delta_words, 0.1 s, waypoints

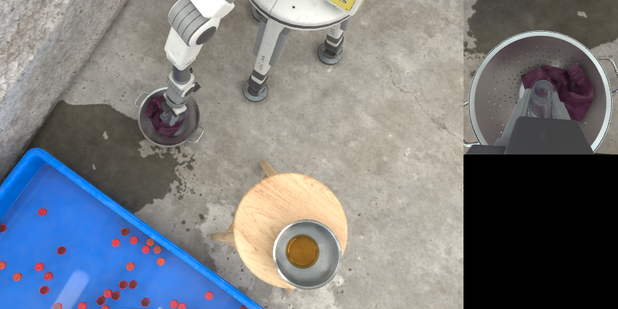R -232 1337 336, -31 93 -20, -55 -1 84, 31. Camera 1438, -1 99 15, 100 1 0

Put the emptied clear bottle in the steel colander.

R up 1 open 10
